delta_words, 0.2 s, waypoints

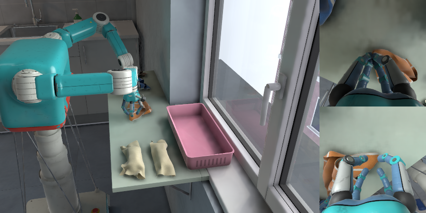R -146 726 1307, -1 100 -1, -100 -1 0, 34, tips 0 -24 123, 24 0 123, 0 23 123, -24 0 123. L -152 733 1538, 19 98 3, 95 -19 26, 0, tips 0 6 125, 8 0 127, 0 -6 128, -4 0 123. Base. Camera 768, 0 47 88, 100 1 0

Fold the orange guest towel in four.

R right 1 down 7 away 2 open 1t500500501i500500500m500500500r500500500 L right 0t500474481i461500469m500540468r531500473 B500500500
